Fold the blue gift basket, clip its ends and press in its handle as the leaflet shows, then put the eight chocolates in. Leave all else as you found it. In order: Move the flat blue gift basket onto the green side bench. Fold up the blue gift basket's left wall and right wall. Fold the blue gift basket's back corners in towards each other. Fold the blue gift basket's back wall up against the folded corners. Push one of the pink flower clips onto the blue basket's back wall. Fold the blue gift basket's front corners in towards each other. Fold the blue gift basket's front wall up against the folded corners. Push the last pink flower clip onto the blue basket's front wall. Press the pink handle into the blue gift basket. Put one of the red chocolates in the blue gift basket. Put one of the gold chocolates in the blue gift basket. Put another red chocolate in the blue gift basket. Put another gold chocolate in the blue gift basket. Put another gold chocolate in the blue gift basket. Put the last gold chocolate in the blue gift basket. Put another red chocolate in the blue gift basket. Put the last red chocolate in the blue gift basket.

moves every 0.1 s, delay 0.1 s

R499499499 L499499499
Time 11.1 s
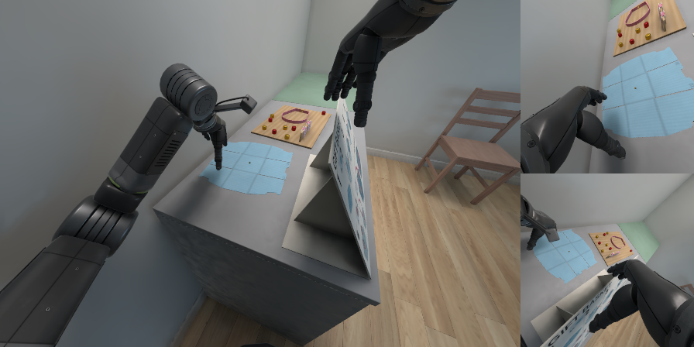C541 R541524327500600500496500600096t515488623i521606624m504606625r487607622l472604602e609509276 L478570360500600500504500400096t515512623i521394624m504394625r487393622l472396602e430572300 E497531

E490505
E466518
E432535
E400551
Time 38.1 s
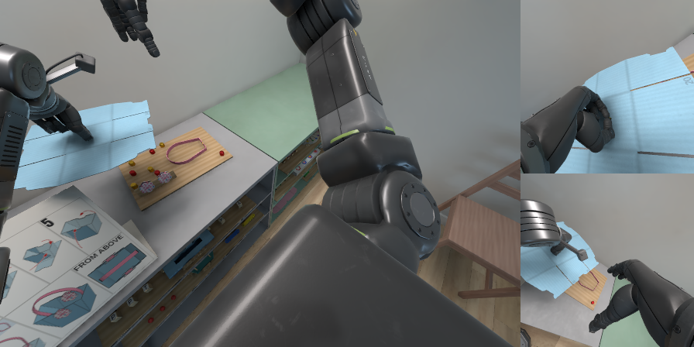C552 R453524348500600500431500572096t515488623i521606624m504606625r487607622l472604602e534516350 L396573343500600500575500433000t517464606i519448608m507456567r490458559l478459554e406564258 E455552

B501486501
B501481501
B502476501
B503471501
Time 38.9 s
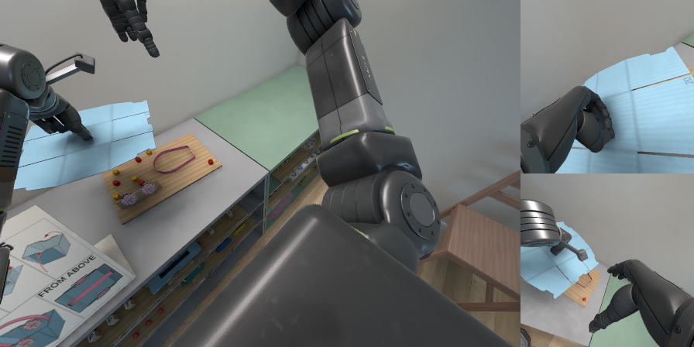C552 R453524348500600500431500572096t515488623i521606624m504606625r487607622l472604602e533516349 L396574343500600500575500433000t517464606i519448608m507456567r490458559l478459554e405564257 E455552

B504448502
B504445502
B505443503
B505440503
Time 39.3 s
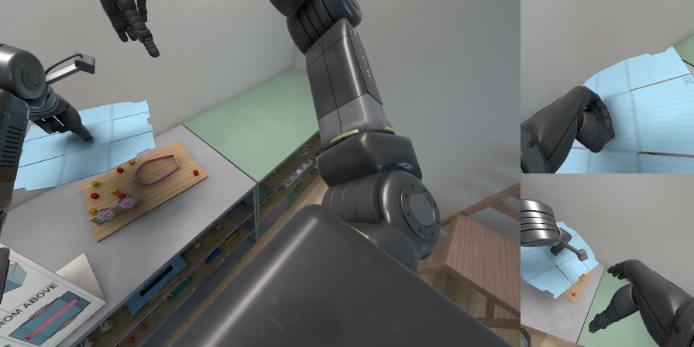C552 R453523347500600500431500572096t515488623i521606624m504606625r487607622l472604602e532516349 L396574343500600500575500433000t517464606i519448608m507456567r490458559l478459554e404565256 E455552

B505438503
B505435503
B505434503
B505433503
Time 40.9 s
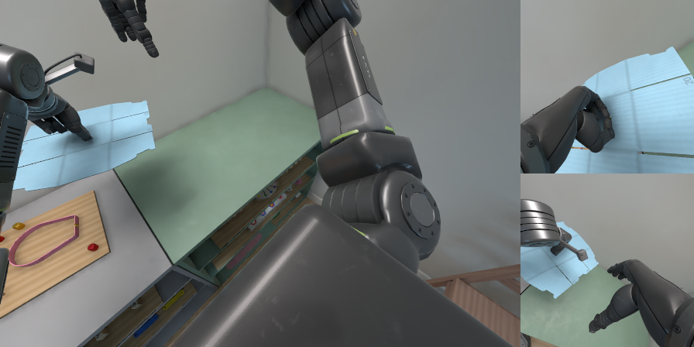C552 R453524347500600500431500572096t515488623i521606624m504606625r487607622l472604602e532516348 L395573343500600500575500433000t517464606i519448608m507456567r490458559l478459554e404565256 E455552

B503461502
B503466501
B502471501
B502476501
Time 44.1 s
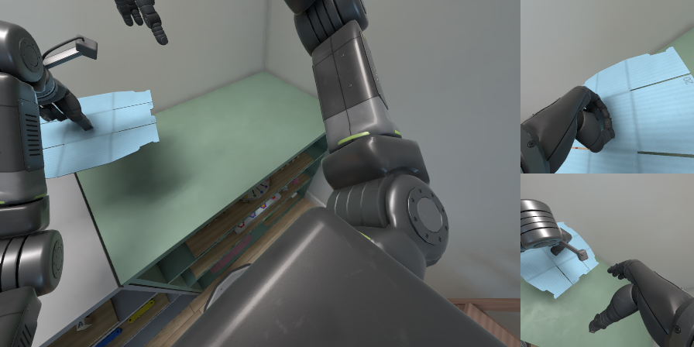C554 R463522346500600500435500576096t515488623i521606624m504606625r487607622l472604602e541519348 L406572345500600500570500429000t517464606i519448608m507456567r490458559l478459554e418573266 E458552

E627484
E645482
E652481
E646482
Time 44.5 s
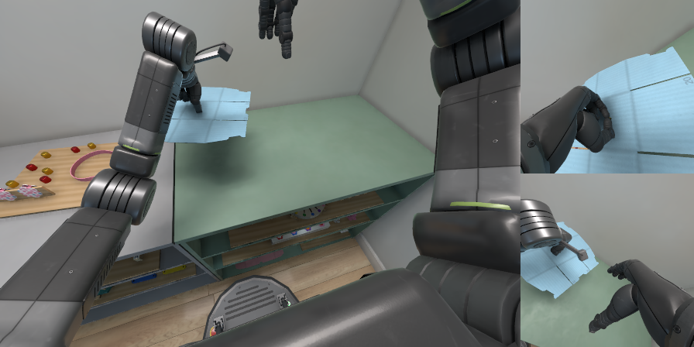C551 R523523350500600500481500598096t515488623i521606624m504606625r487607622l472604602e592520314 L473573378500600500526500404000t517464606i519448608m507456567r490458559l478459554e445574303 E488548

E627484
E597488
E561493
hold
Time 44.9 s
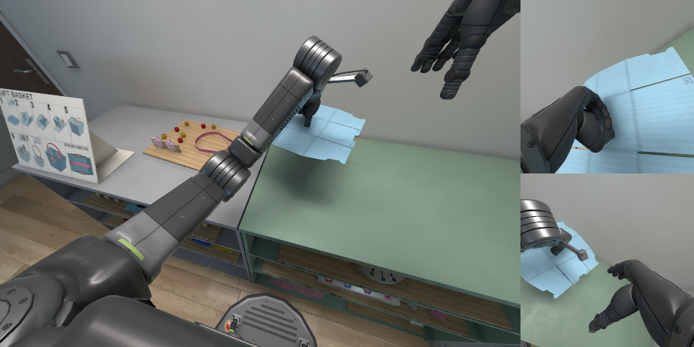C547 R578524325500600500532500595096t515488623i521606624m504606625r487607622l472604602e620521260 L548574374500600500475500403000t517464606i519448608m507456567r490458559l478459554e487575323 E518544

hold
hold
hold
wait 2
L498506490500508500500e488507504
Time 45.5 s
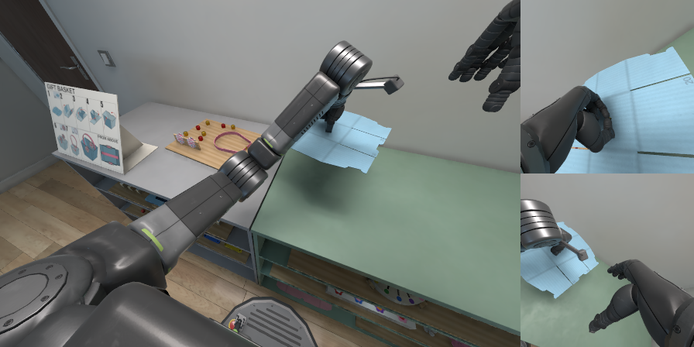C547 R585525320500600500539500592096t515488623i521606624m504606625r487607622l472604602e622521252 L558575370500600500469500405000t517464606i519448608m507456567r490458559l478459554e493575324 E522544

L497514481500516500500e476514507
L496521476500520500500i501504497e469516509
L497521476500521499500t500496499i501505497m500500499e468513508
L497521477500521500500i501506496m500500498r500500499l500500499e468509508
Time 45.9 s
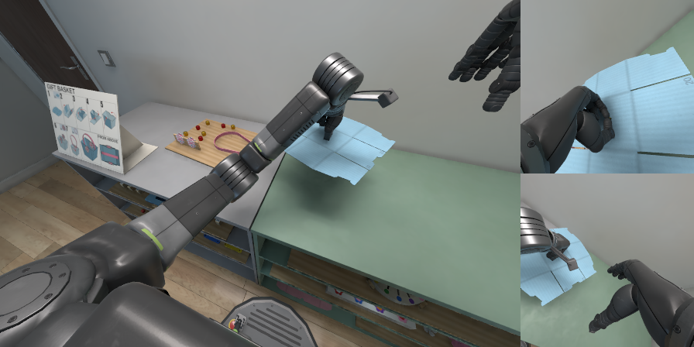C547 R585525320500600500539500592096t515488623i521606624m504606625r487607622l472604602e621521252 L558579365500600500453500412000t517464606i519448608m507456567r490458559l478459554e486579326 E522544

L497521477500521500500t500495498m500500497r500499498l500499498e469506508
L498523478499521500500t500494497e469504508
L498524479499521500500t501492496i501506496m500499498r500499498e473507504
L497524480499521500500t502492496i501504498l500500499e479512499
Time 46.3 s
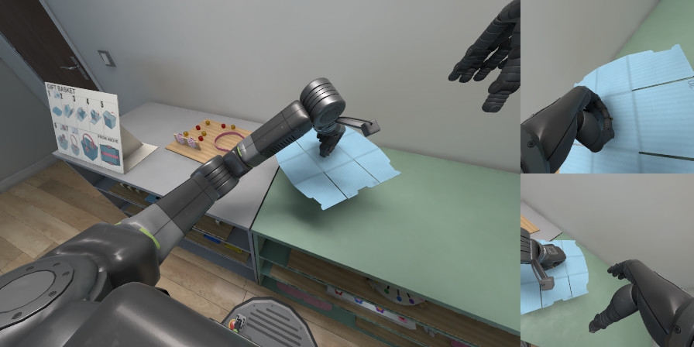C547 R585525320500600500539500592096t515488623i521606624m504606625r487607622l472604602e622521252 L557589356500600501429500429000t517463607i520451606m507456564r490457558l478458552e474582330 E522544

L498525480499521499500e483516496
L498526482499521499500t501493497i501504498r500500499e486517495
L498526484500521500500m500500499
L498526486500520500500
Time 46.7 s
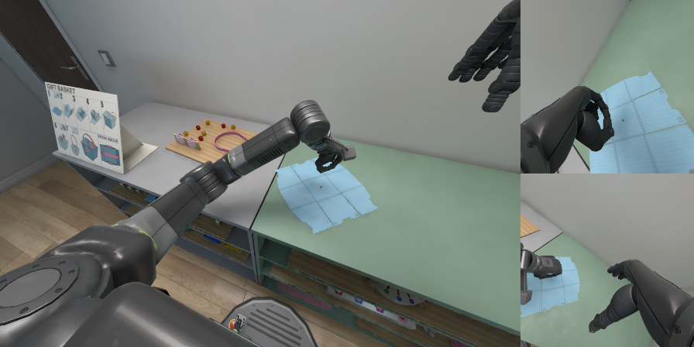C547 R585525320500600500539500592096t515488623i521606624m504606625r487607622l472604602e622521252 L557599348500600500412500453000t518461606i521451606m507455563r490457556l478458551e466588329 E522544

L499527487500520500500
L498529489500520500500t500498499i499501500r500499499
L498529492500521500500i499500500m500501502r500500501l501500501
L499530494499521499500t501499499m500501503r500501503l501501502
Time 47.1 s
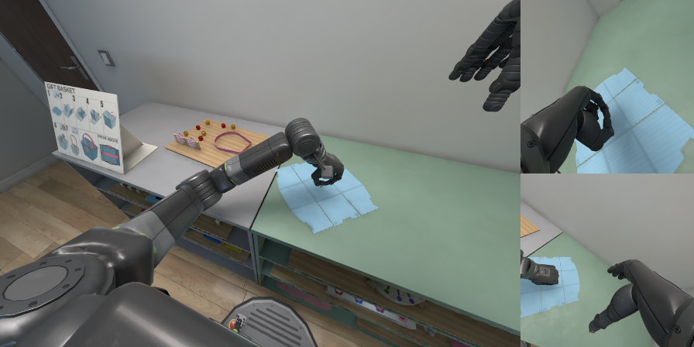C547 R585524320500600500539500592096t515488623i521606624m504606625r487607622l472604602e622521252 L556610343500600500402500479000t517461606i520450607m507455562r490457556l478458551e462593327 E522544

L500529496499519499500m500501504l501501503
L499525498500512500500r500501503
L499519499m500500502
L499513499t500498499
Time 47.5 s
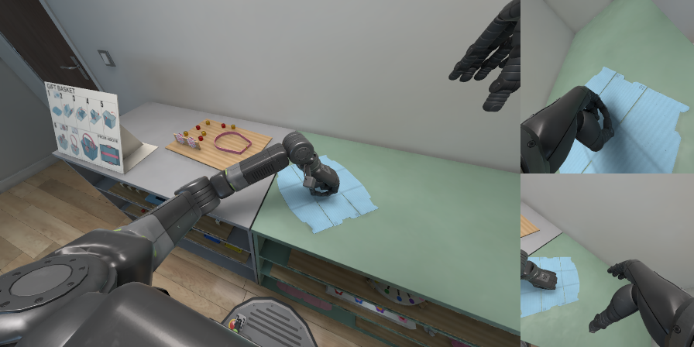C547 R585524320500600500539500592096t515488623i521606624m504606625r487607622l472604602e622521252 L556622341500600500400500504000t517461606i519450607m507456566r490458559l478459554e461597324 E522544

L499509499m499500501
L499506500l500500501
L499505500m500500501
Lt501501499i500497500m500500502r500501502
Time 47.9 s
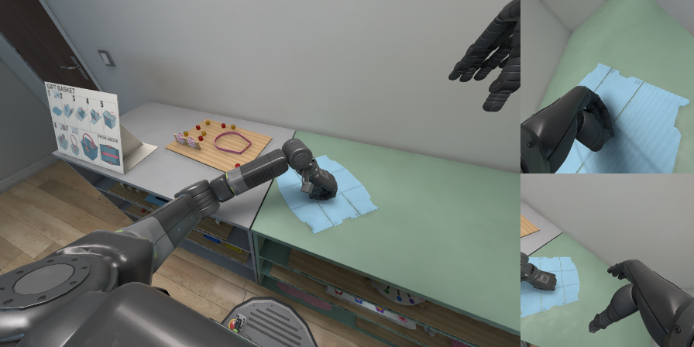C547 R585524320500600500539500592096t515488623i521606624m504606625r487607622l472604602e622521252 L556627341500600500400500505000t517461606i519450607m506456567r490458560l478459554e460599323 E522544

Lt500506501i499491501m500499503r500502503l501501503
Lt500509502i498487502m500499504r500501505l501501504
Lt500509503i498487502r500500504l501501503
Lt500508502i498489502m500500502r500500502l500500502
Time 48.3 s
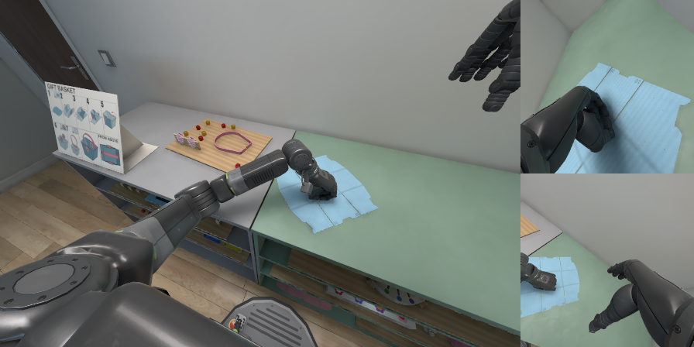C547 R585524320500600500539500592096t515488623i521606624m504606625r487607622l472604602e622521252 L556627342500600500400500505000t517464605i519444606m506455570r490460563l479460557e461599323 E522544

Lt500507501i498492502m500500502r500500501l500500501
Li499494502
Lt500503501i499496502m500501502
Lt500497500i500502500m500501500r500500499
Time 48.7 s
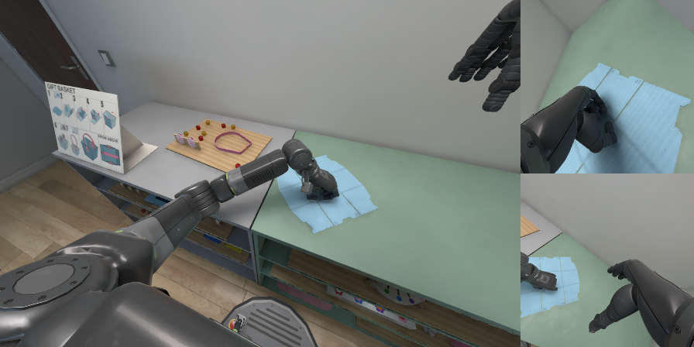C547 R585525320500600500539500592096t515488623i521606624m504606625r487607622l472604602e622521252 L556627342500600500400500505010t517470606i518435607m506455573r490460566l479461559e461599323 E522544

Lt501494499i501505499m500501497r500500497l500500497
Lt501493498i501506498l501500497
L499502499m500500497r500500497
Lt500497499i500503500m500500497r500500497l501499498
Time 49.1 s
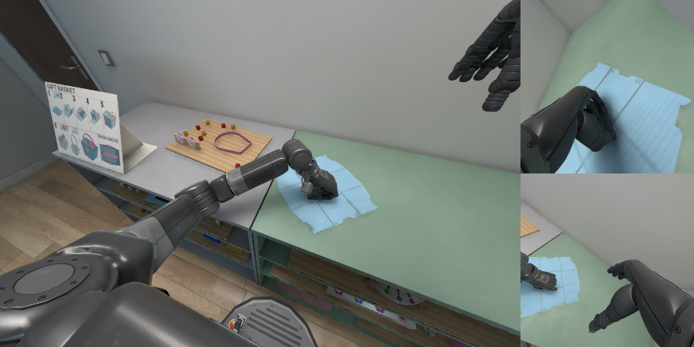C547 R585525320500600500539500592096t515488623i521606624m504606625r487607622l472604602e622521252 L556627342500600500400500505003t518466605i518439605m507456571r490460563l479461557e461599323 E522544

L496492500m500500497l501500498
L492475501t500501501m500500497r500500497l500500498
L485462505t499506502i499496502m500500503r500500502l500500502
L477462508t500506502l500501503
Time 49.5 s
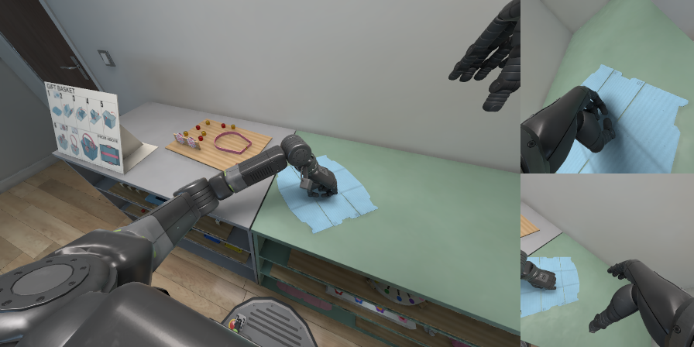C547 R585524320500600500539500592096t515488623i521606624m504606625r487607622l472604602e622521252 L555624342500600500400500505000t518464604i519441606m507456568r490460560l479460555e460597324 E522544

L470469511
L478482508m500500502r500500502l500500502
L489493504m500500502r500500502l500500502
Lm500500502r500500502
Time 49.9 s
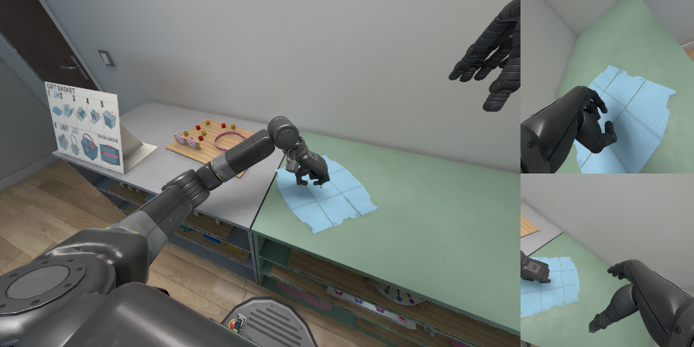C547 R585524320500600500539500592096t515488623i521606624m504606625r487607622l472604602e622521252 L546612346500600500400500505008t518469606i518437607m507457572r490460564l479461558e454593327 E522544

Lm500500502r500500502
hold
L506502503500495500500
L516507509500489500500
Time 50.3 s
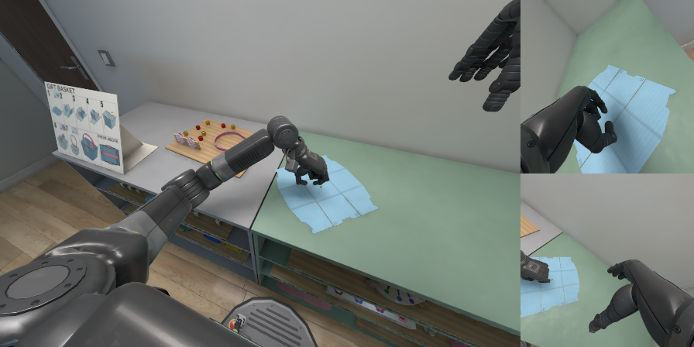C547 R585524320500600500539500592096t515488623i521606624m504606625r487607622l472604602e622521252 L546612346500600500400500505008t518470606i518437607m507457574r490460566l479461559e453592327 E522544

L524510513500485500500
L526510515501484500500
L525510515501483500500
L524510514501484500500
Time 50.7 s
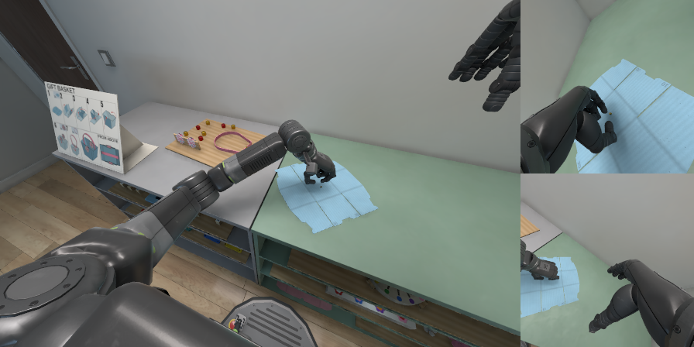C547 R585524320500600500539500592096t515488623i521606624m504606625r487607622l472604602e622521252 L555616351500600500401500484008t518470606i518437607m507457574r490460566l479461559e460593327 E522544

L517507510500488499500
L508503504
hold
L499499499501500500500
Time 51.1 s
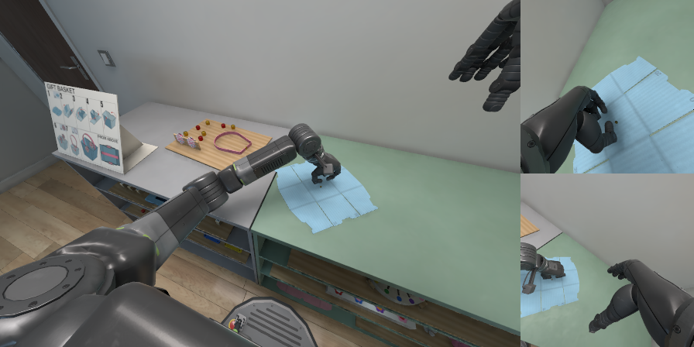C547 R585524320500600500539500592096t515488623i521606624m504606625r487607622l472604602e622521252 L561619355500600499404500470008t518470606i518437607m507457574r490460566l479461559e467593326 E522544

hold
hold
L499506499
L498514499
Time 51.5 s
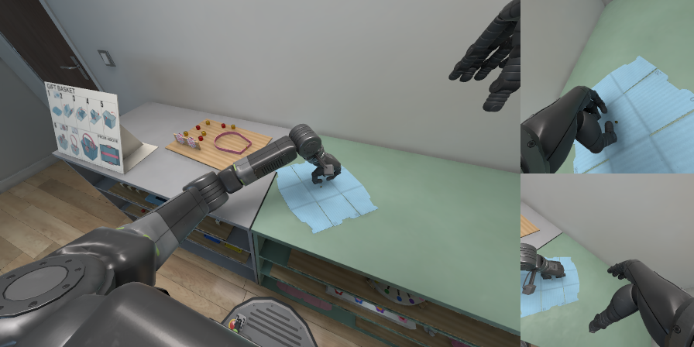C547 R585524320500600500539500592096t515488623i521606624m504606625r487607622l472604602e622521252 L561619355500600500405500470008t518470606i518437607m507457574r490460566l479461559e467593326 E522544

L498517499
L498514499
L499510499
L499508499
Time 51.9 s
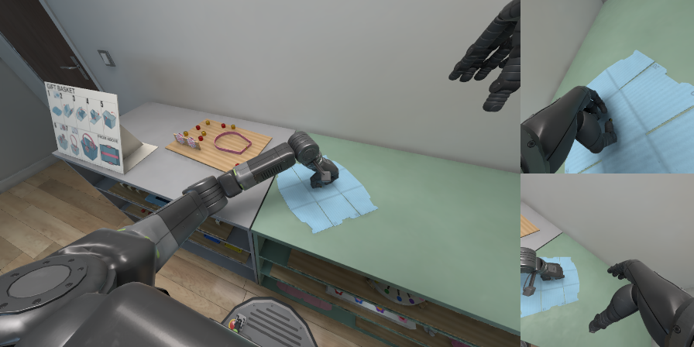C547 R585524320500600500539500592096t515488623i521606624m504606625r487607622l472604602e622521252 L561625355500600500404500470008t518470606i518437607m507457574r490460566l479461559e466596324 E522544

L499505500
L499503500
hold
Li500499501
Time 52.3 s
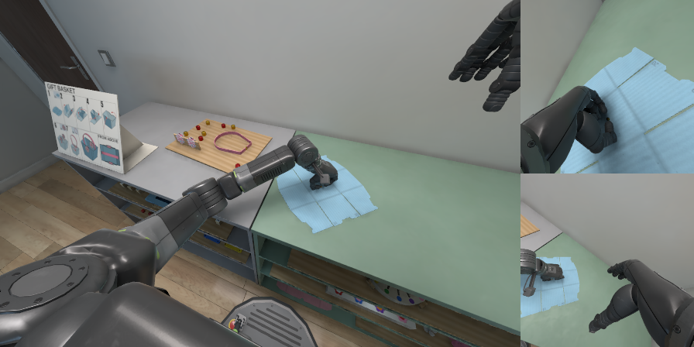C547 R585524320500600500539500592096t515488623i521606624m504606625r487607622l472604602e622521252 L561627355500600500404500470008t518470606i518437607m507457574r490460566l479461559e466597324 E522544

Lt500497500i500502501
Lt499495500i500504501
hold
L498502499t500497500i501504500
Lt500503500i500504500
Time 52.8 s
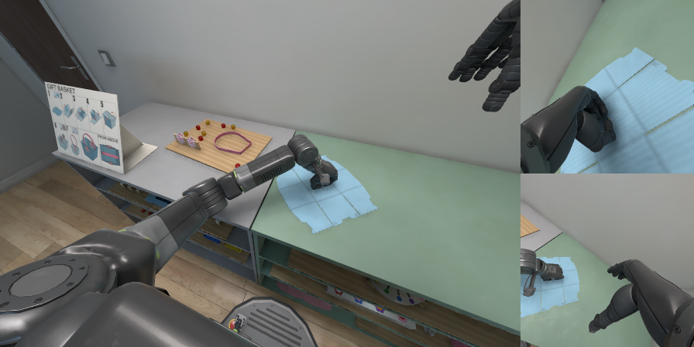C547 R585525320500600500539500592096t515488623i521606624m504606625r487607622l472604602e622521252 L561627355500600500404500470003t517466606i518439607m507457574r490460566l479461559e466597324 E522544

Li500504501
Lt500503500i500504501
Li500504501
Li500505500
Li500504500
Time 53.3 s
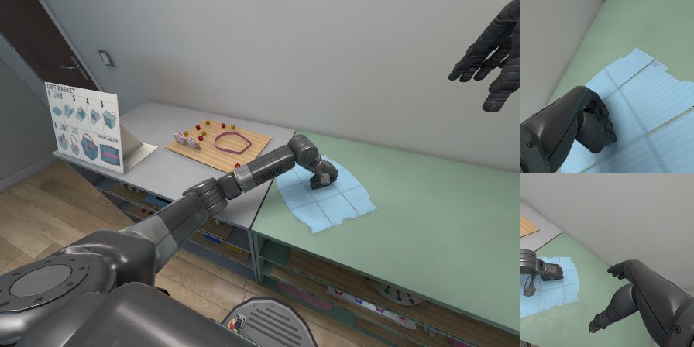C547 R585525320500600500539500592096t515488623i521606624m504606625r487607622l472604602e622521252 L561627355501600500404501470004t517469606i519444608m507457574r490460566l479461559e466597324 E522544

Lt500498500i500501500
Lt501495499i501502499m500500498r500499498l500500499
Lt501493498i501504498m500500497r500500497l501500497
Lt500496499i500502499m500500497
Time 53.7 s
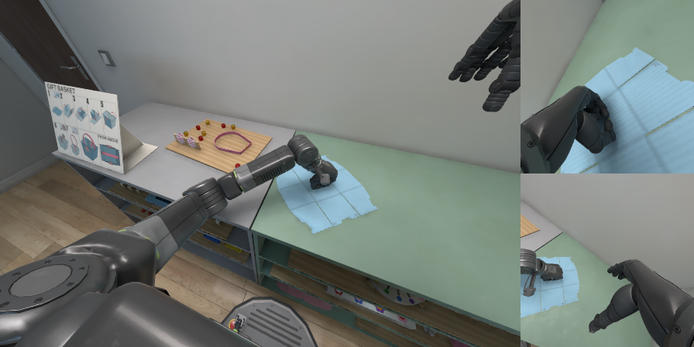C547 R585524320500600500539500592096t515488623i521606624m504606625r487607622l472604602e622521252 L561627355500600500404500470000t518467606i520448607m507457573r490460565l479461559e466597324 E522544

Lt500497499i500502500m500500497r500500497
Lm500500497r500500497l500499498
Lm500500497
hold
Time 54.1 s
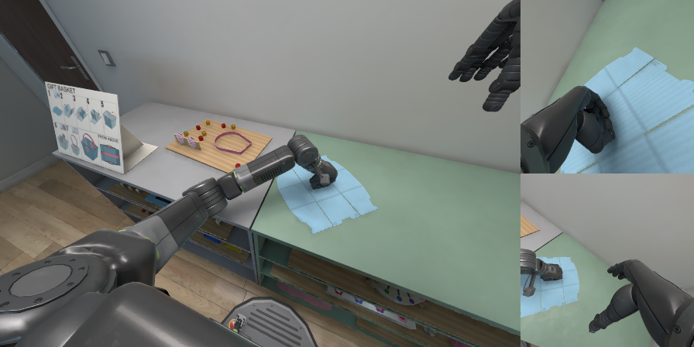C547 R585524320500600500539500592096t515488623i521606624m504606625r487607622l472604602e622521252 L561627355500600500404500470000t517465606i519448607m507457569r491460561l479460556e466597324 E522544

Lr499499499l500499499
hold
L499500499
L499496499
L498494497500503500500
L498495494500509500500t501497499i501504498
L496497491500514500500
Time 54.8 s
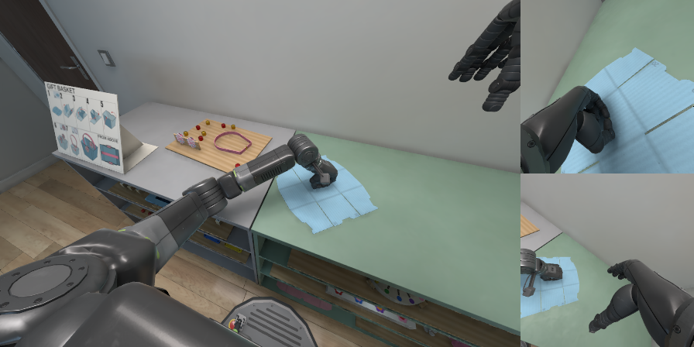C547 R585525320500600500539500592096t515488623i521606624m504606625r487607622l472604602e622521252 L561626354500600500404500472000t517465606i519448607m507457568r490459560l478459554e466596324 E522544

L496498490500516500500t500496499i500505498m500499499
L496498489500516500500t500495498i500505497m500499498r500499499l500500499
L496499489500516500500t500494498i501506497r500499498l500500498
L496499489500516500500t500493497i501507496m500500498
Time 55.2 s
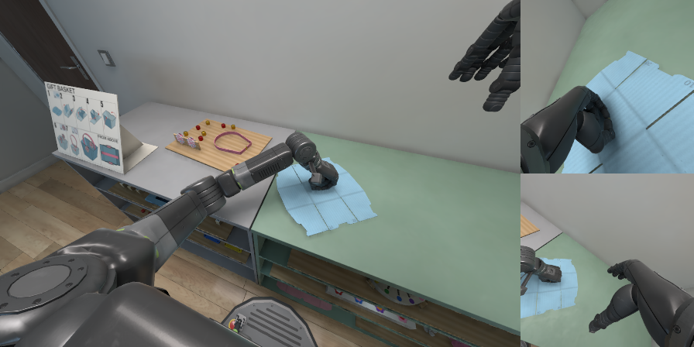C547 R585524320500600500539500592096t515488623i521606624m504606625r487607622l472604602e622521252 L560626351500600500400500492000t518465606i519449608m507456567r490459560l478459554e465596325 E522544

L496499490500516500500m500500498r500499498l500499498
L496499490500516500500
L496499490499515500500
L496499489499515500500t501493497i502507495m500499498r500499498
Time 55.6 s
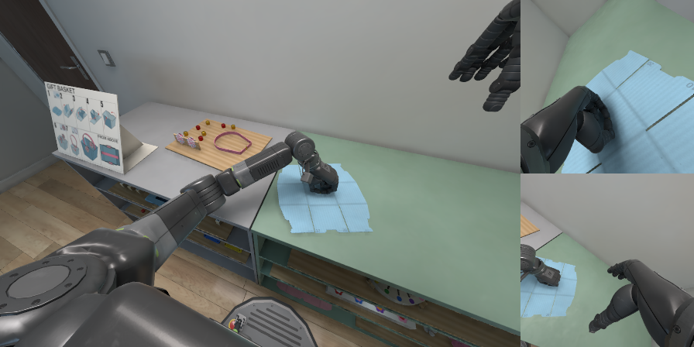C547 R585524320500600500539500592096t515488623i521606624m504606625r487607622l472604602e622521252 L558626347500600501401500515000t517465606i519449608m507456564r490458557l478458552e465595325 E522544

L496498489500516500500
L496499489500516500500
L496499490500516500500
L497500492500512500500
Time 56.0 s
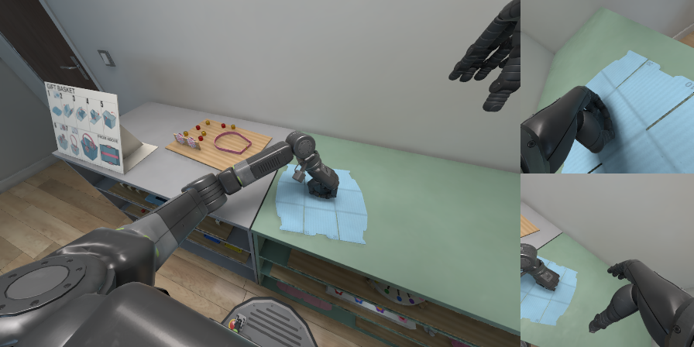C547 R585524320500600500539500592096t515488623i521606624m504606625r487607622l472604602e622521252 L557626343500600500406500533000t517465607i519449608m507455563r490457556l478458551e466594325 E522544

L498501495500506500500t500495498i501505497
L499502498t500497499i500502499
Lt500500499i500500501
Lt500501500i500499501
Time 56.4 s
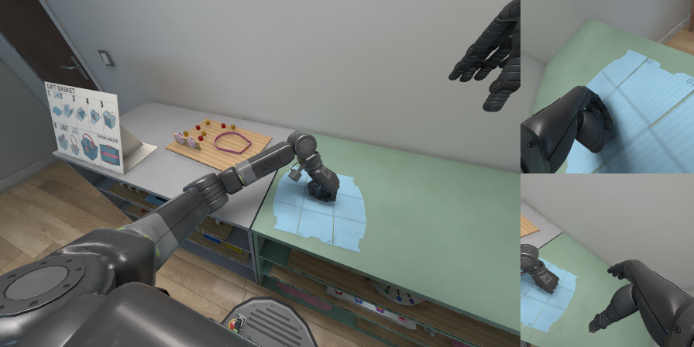C547 R585524320500600500539500592096t515488623i521606624m504606625r487607622l472604602e622521252 L556626341500600500411500546000t517465607i519450607m507455562r490457556l478458551e467594325 E522544

L499501499500500500500t500502500i500498500
Lt500503500i499497500
Lt500504500i499496500
Lt500507500i498489500m500501504r500502504l501502502
